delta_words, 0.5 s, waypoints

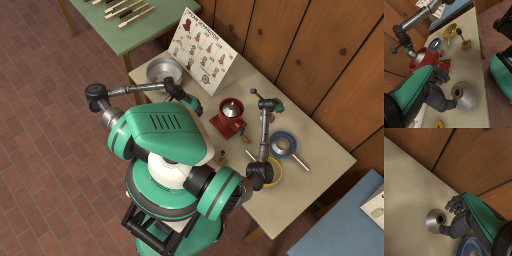R 427 1437 829, -2 100 0, 78 2 63, 44, tips 15 17 125, 21 76 125, 4 76 126, -12 76 122, -27 79 109. L 4 1391 779, 1 100 0, -94 1 35, 53, tips 15 -13 124, 21 -81 126, 4 -81 125, -13 -82 122, -27 -83 110. Base. Camera 1502, 1 89 45, 100 -1 0

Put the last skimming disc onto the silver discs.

R right 2 down 18 away 1 tipaway 0 close 5t500505500i500497500m500497500r500497500l500498500 L left 1 down 1 tipaway 0 open 1t500500500i500500500m500500500r500500500l500500500 B500500501
